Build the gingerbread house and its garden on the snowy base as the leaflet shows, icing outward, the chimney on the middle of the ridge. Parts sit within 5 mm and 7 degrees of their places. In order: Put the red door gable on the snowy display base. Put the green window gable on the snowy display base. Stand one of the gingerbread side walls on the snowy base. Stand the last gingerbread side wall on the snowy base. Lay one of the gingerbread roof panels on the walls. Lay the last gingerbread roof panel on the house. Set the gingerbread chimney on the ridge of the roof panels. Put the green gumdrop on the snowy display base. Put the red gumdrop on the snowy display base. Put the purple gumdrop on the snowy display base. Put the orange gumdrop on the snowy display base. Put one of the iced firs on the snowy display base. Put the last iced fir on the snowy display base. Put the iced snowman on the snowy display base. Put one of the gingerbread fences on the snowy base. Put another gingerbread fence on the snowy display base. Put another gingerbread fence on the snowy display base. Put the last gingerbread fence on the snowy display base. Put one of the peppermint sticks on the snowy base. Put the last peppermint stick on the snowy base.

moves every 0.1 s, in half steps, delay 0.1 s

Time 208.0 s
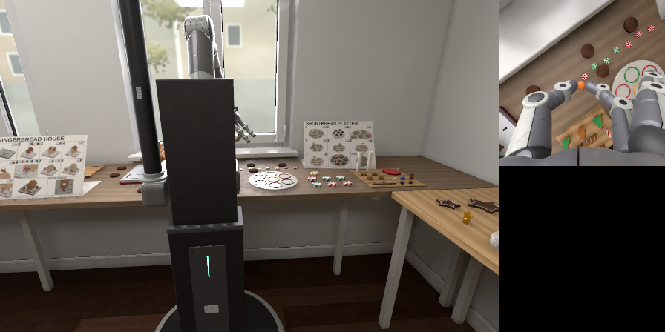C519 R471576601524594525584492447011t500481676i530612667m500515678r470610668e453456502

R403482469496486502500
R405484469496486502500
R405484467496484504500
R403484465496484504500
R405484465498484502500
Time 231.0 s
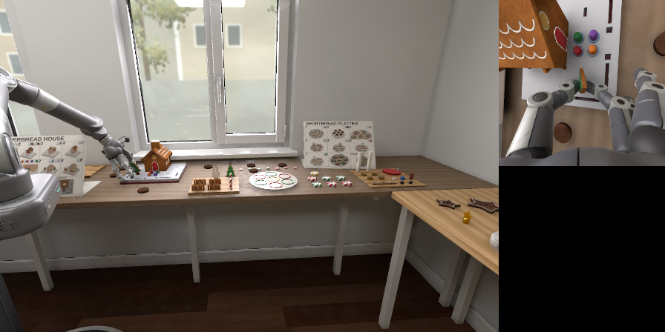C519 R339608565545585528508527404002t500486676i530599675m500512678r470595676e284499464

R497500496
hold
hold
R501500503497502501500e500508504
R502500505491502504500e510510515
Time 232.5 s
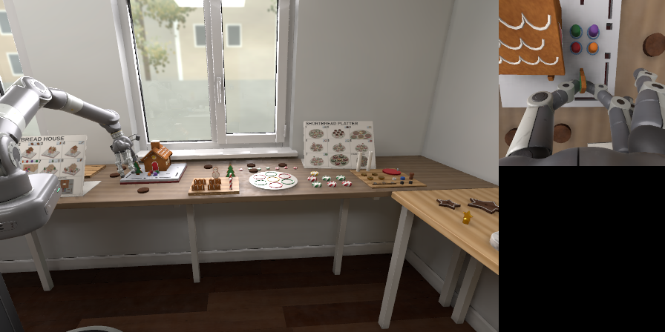C519 R340610569535594498505496400002t500486676i530598675m500512678r470595676e301510479

hold
hold
hold
Rt500504498i500499500m500494498
Rt500501500i500499500m500499500
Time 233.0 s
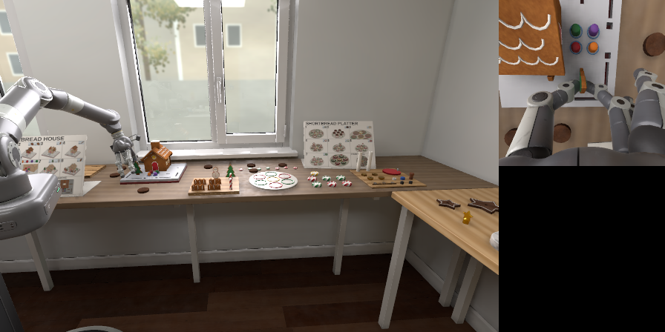C519 R340610569534594498505496400002t500486676i530598675m500512678r470595676e301510479

Rt500499500i500501500m500501500
Rt500497500i500501500m500502500
R502502501t500496500m500503500
Rt500494500i500503498m500505500r500504498
Rt500493500i500514492m500506500r500515492
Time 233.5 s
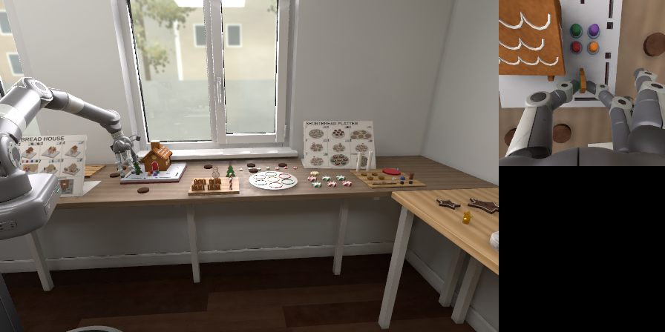C519 R340610569534594498504496400010t500482676i530599675m500516679r470596676e301511479

Ri500516490r500517491
Ri500513491r500516490
Ri500506495r500515489
Ri500507495r500511491
Ri500507494r500507494
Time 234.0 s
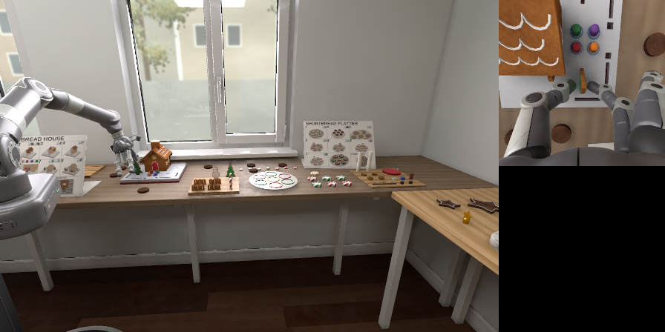C519 R340610569534594498505496400020t500477676i530612667m500520679r470619662e301511479

Rm500500499
Ri500505496r500502498
Ri500506495
R500496500i500505496
R500488500i500505496
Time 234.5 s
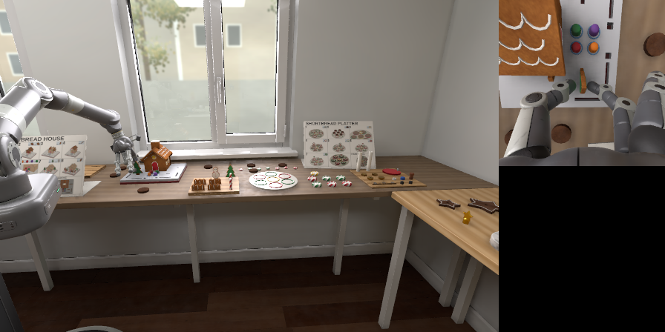C519 R340610569534594498505496400020t500477676i530617664m500520678r470624657e301510479

R500474500i500505496
R499458497i500505496
R502448496i500505496
R507444495497494501500
R515448490495488502500m500501500
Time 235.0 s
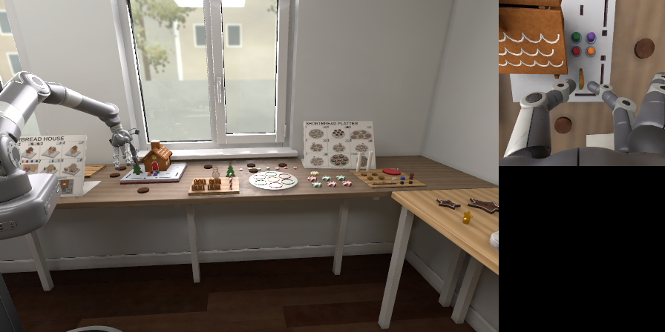C519 R341600569534594498505496400020t500477676i530623659m500520678r470624657e302506478

R526458480493478505500
R538468471491468509500
R555472461490458510500
R568476453488452510500
R577480446488448510500
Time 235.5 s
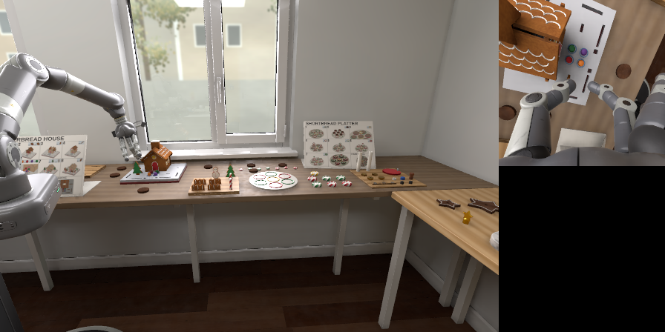C519 R353589560527596500540489409021t500477676i530625657m500521678r470624657e311488470

R582482440489446512500
R588484438489448512500
R590488437492448511500
R588492438493448510500
R586492437495450509500
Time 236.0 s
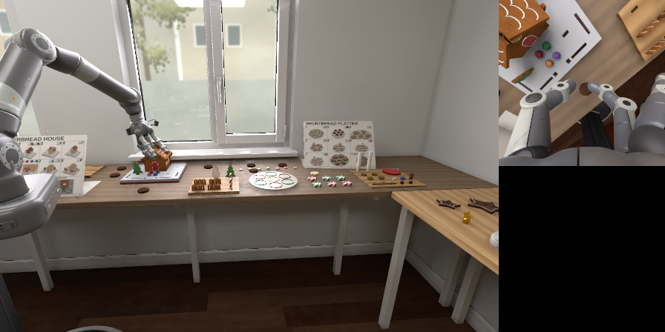C519 R377586543516599503581488443021t500477676i530625657m500521678r470624657e331473460

R588492438495452509500
R589492436495452509500
R588494438498450508500
R589494436498450508500
R589494436498452508500
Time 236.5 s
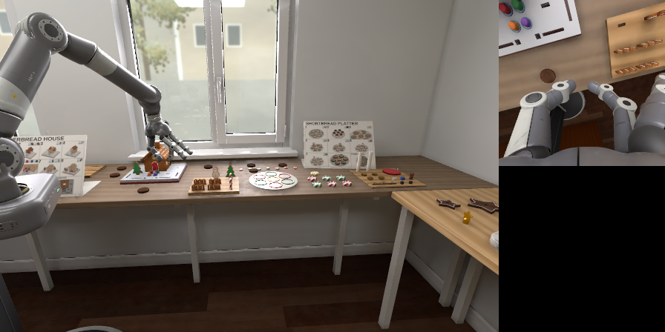C519 R401584526506600506599494488021t500477676i530625657m500521678r470624657e350466450

R589494439501450507500
R589494439502450508500
R589492436502450508500
R589494436503448506500
R588494438506446506500
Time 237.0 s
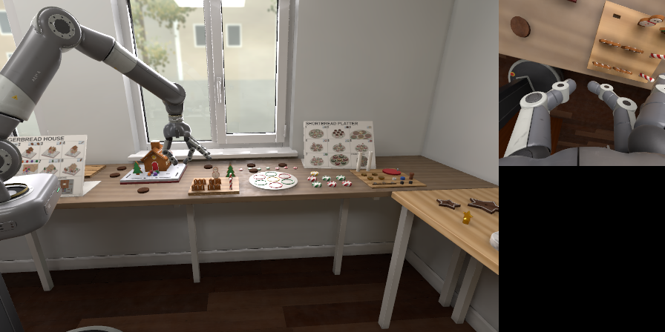C519 R426583509496600508593501537021t500477676i530625657m500521678r470624657e368466441

R588494438506446506500
R589494436508446506500
R588496438508444506500
R585496439511444506500
R578496444511448506500
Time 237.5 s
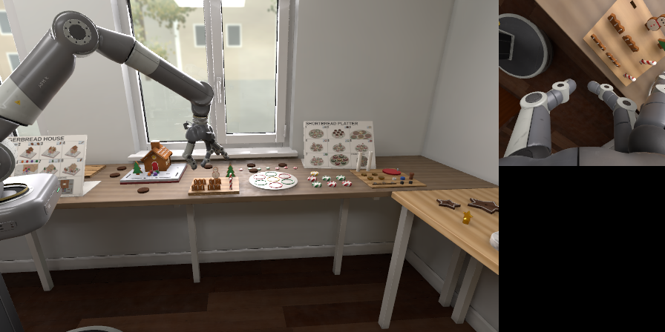C519 R450581491485598511561500579021t500477676i530625657m500521678r470624657e387472432

R572496450512452504500
R560500460510458503500
R547502466508466502500
R530500478506476501500
R516500486504486502500
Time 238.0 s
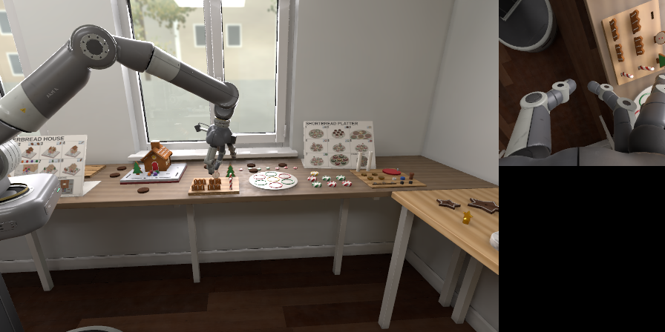C519 R465580481477597513528494596021t500477676i530625657m500521678r470624657e400480426

R506500497
hold
hold
hold
B502500502
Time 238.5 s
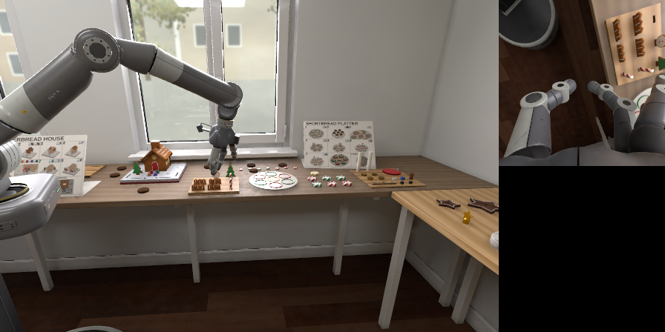C519 R466580480476596513526494596021t500477676i530625657m500521678r470624657e401481426

B509500509
B521500521
B534501533
R501504505 B546502544
B554502552
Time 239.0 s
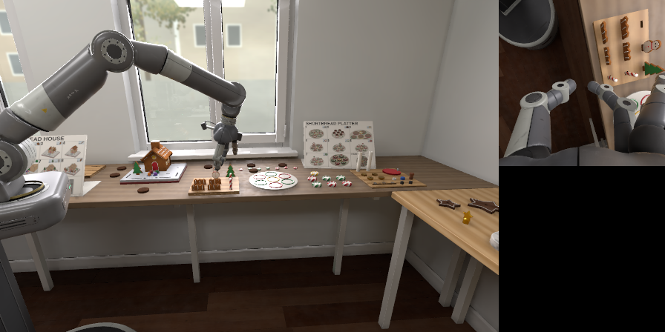C519 R468580501475596511516493598021t500477676i530625657m500521678r470624657e409481441

B558503556
R500500500 B560503559
B559503556
B554503552
B547502545
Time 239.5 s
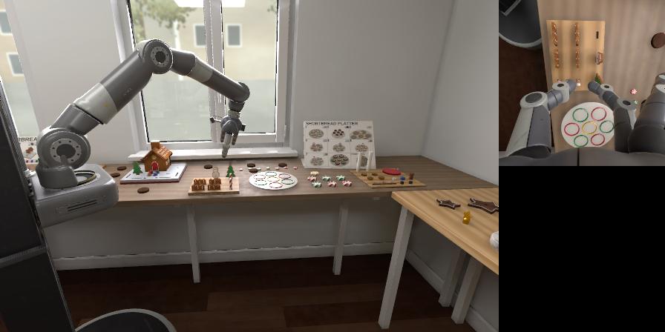C519 R467581549474596504495494600021t500477676i530625657m500521678r470624657e422481477

B537502534
B525501524
R499498496 B511501510
R502498493
hold
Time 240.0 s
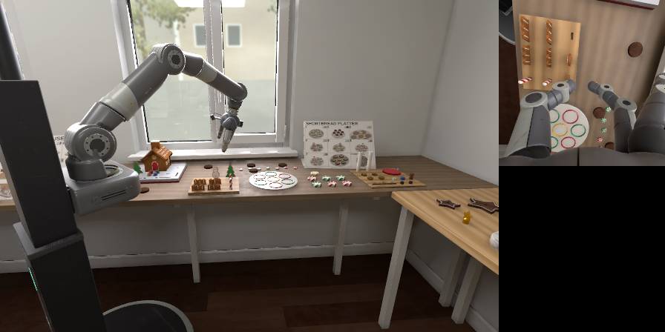C519 R465581565474596502487494599021t500477676i530625657m500521678r470624657e425481490

hold
hold
hold
hold
hold
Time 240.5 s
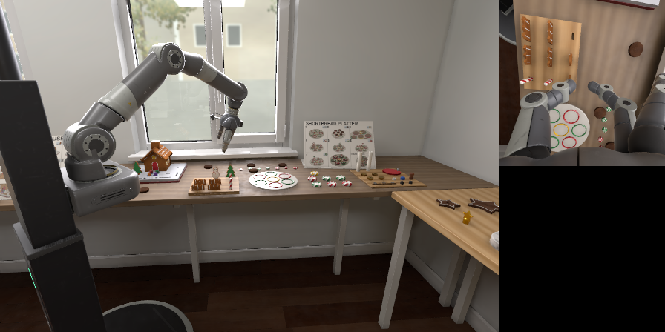C519 R465581564473596503487494599021t500477676i530625657m500521678r470624657e425481490

R506508495500502500500
R515518487500504500500
R526532478500506500500
R532544473500508500500
R528550477501508502500
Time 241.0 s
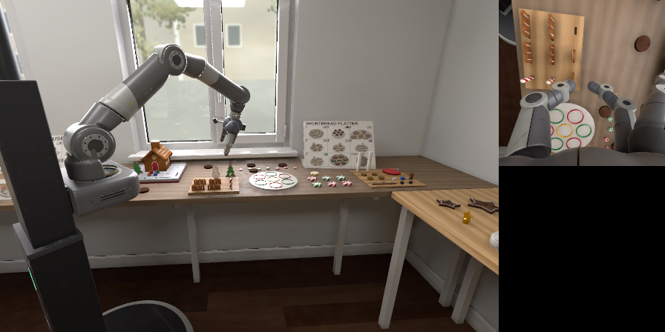C519 R469586561474596503491494599021t500477676i530625657m500521678r470624657e427482489

R522546482
R511536491502502499500
R503524497
hold
R500502500
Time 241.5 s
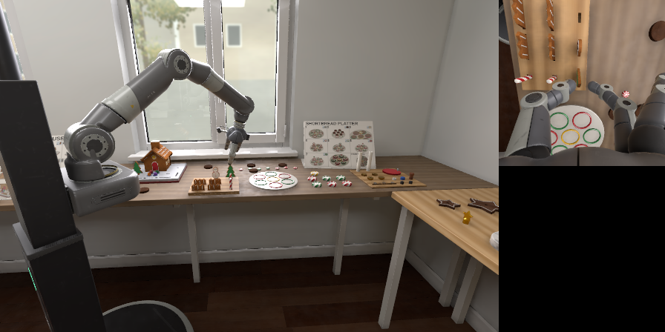C519 R473596558473596505494493600021t500477676i530625657m500521678r470624657e432486489

hold
hold
R500506500t500501499
R500514497m500499500
R500526497
R500534500
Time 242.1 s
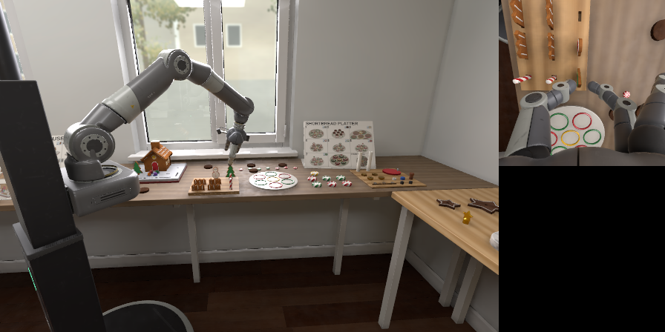C519 R473598558474596505494493600020t500478675i530625657m500521678r470624657e432487489

R499538498
R499534498
R500526497
R502518499
R500510500
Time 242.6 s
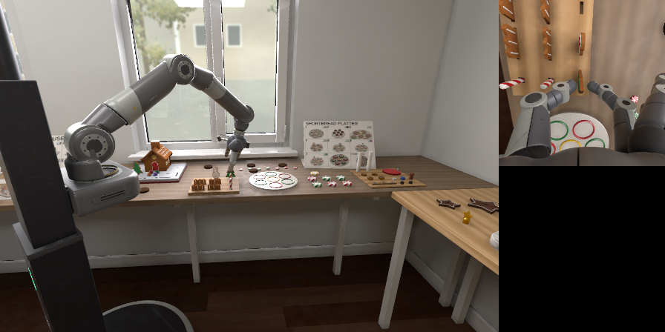C519 R473607558474596505494493600019t500478675i530625657m500520678r470624657e434490491

R500502500
hold
Rt500503500m500497500
Rm500496500
Rt500504500m500496500
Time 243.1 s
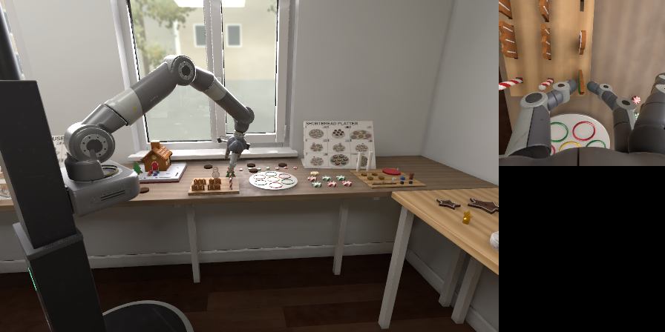C519 R473608558474596505494493600015t500480675i530625657m500518678r470624657e434490491

Rt500504500m500496500
Rm500496500
Rt500504500m500496500
Rm500496500
Rt500504500m500495500
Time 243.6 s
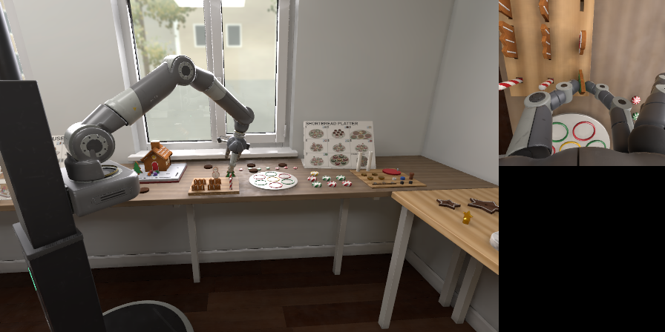C519 R473608558474596505494493600006t500484675i530625657m500513678r470624657e434490491

Rt500501500m500498499
Rt500503499i500496503m500494497r500496504
Rt500504498i500493506m500492496r500493506
Ri500493506r500493506
Rt500505498i500492506m500492497r500492506
Ri500492506r500492506
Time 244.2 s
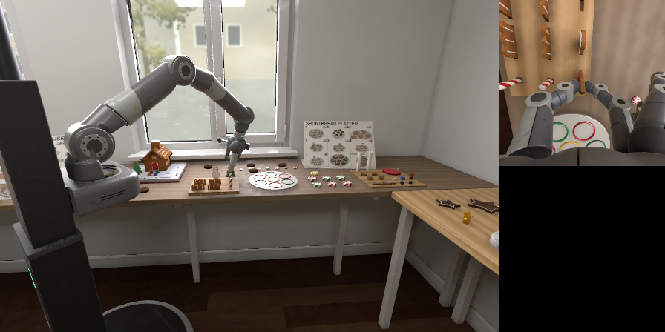C519 R473608558474596505494493600003t500485675i530619662m500511677r470619662e434490491

Ri500492506r500492506
R500498500i500492505r500492505
R500492500i500492505r500492505
R500482500i500493504r500492505
R496462501i500493504r500492505
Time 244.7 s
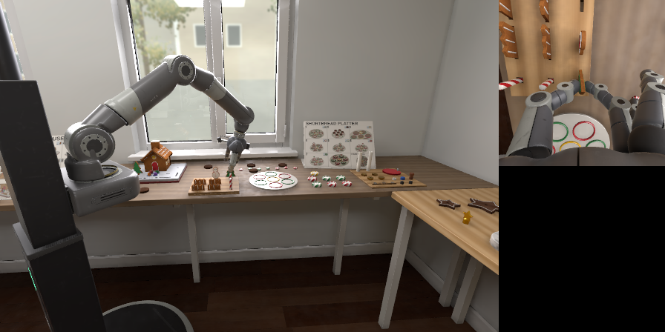C519 R473607558474596505494493600003t500486675i530605671m500511678r470605671e434490491

R488444505501500502500
R473434512504500502500
R457430520505502503500
R438438528508502506500i500498501r500500499
R424450534511500507500
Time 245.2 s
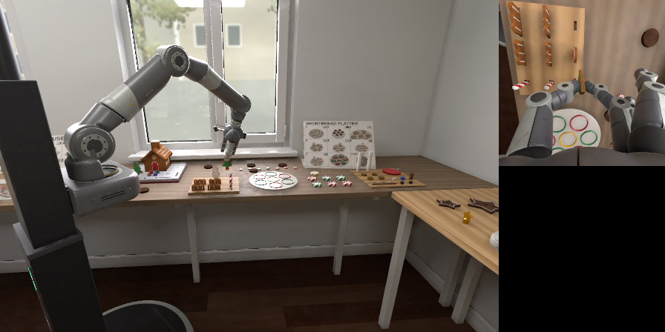C519 R467592560473596508495490599003t500486675i530600675m500511678r470599675e429482487

R414462537509500505500r500499500
R411470540508500506500i500499500r500496501
R408480542508500506500
R408488542508500506500i500498500
R406494540509500505500i500497501
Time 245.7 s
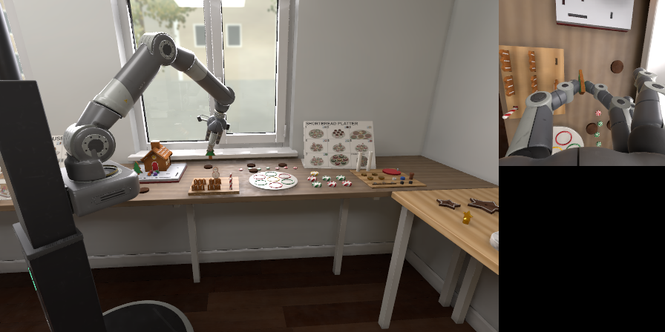C519 R443582571468593516496481598003t500486675i530597675m500511678r470595676e419473485

R406500541509500505500
R408506542509500505500
R408514542509502505500
R409522541509502505500
R412532538509500505500e482508522
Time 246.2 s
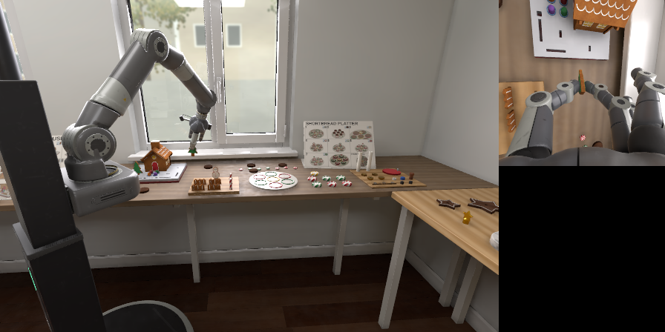C519 R414584584463589525498472596003t500486675i530595676m500511678r470594676e411471488

R421546536511500507500
R430556531511500507500
R451558522508502504500
R467554514507502502500
R485540507
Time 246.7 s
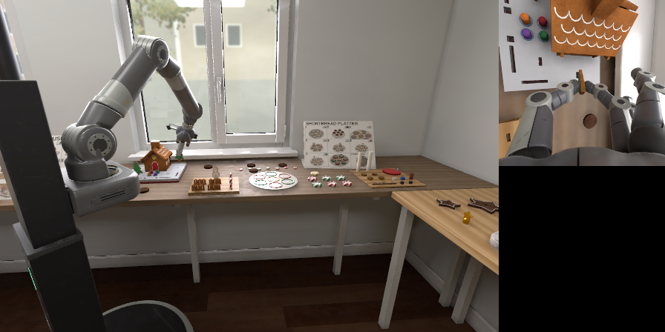C519 R395597592459586532500465594003t500486675i530594676m500511678r470594676e411477495

R498526501503500500500
R502512499
hold
hold
R500500500
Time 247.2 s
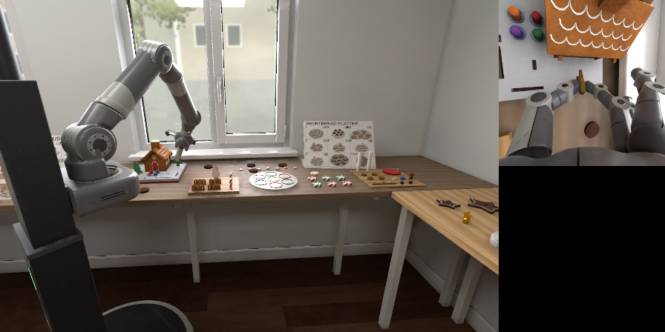C519 R394602593459585533500464593003t500486675i530594676m500511678r470594676e413479496

R499504498
R499510498503498500500
R500510497
R502508499
R500506500
hold
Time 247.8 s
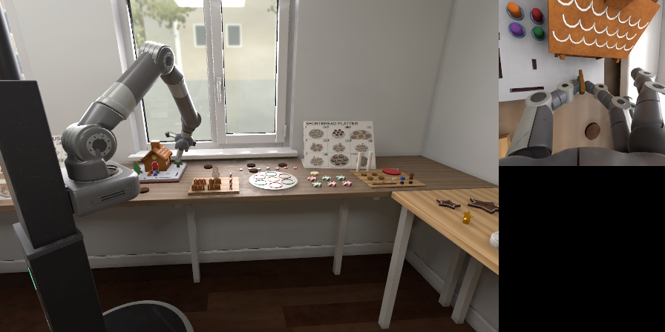C519 R394604593458584534499462593003t500486675i530594676m500511678r470594676e414480497

R502500499
R505498496
R503500497
hold
R498502501497498497500
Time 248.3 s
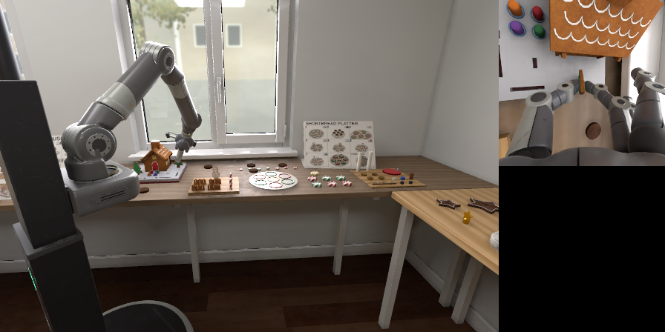C519 R395605592458584534499462593003t500486675i530594676m500511678r470594676e415480496

R497500505492498494500
R495498509486498493500
R493500511485498491500
R493500511484498490500
R493498511484500490500
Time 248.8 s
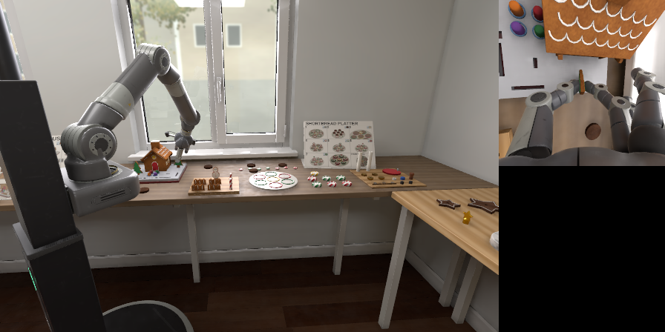C519 R394605594462589526496470595003t500486675i530594676m500511678r470594676e408480501

R493498511484500490500
R493502511484498490500
R493504511484498490500
R493504511485500491500
R494506508489500493500
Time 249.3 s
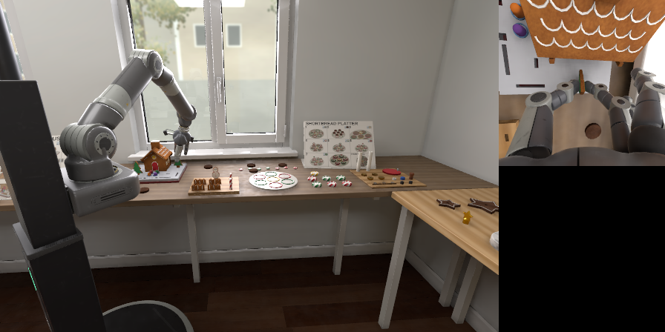C519 R392605597471595511493486599003t500486675i530594676m500511678r470594676e398484508

R497508505493500495500
hold
R500502500
hold
hold
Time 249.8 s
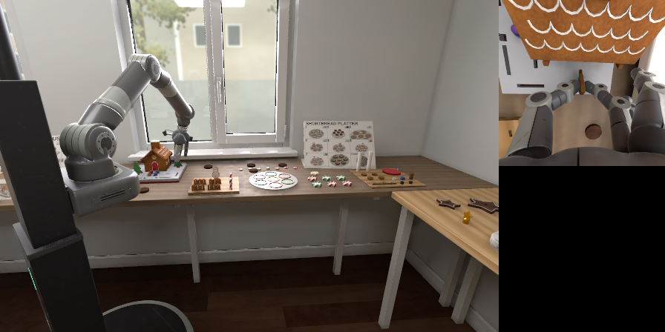C519 R391607598474596506493492599003t500486675i530594676m500511678r470594676e395487511

Rm500494498
Rt500502499m500497499
Rt500499500m500501500
Rt500498500m500502500
Rt500497500m500503500
Rt500496500m500504500
Rt500494500i500511494m500506500r500511495
Ri500517491m500505500r500520489
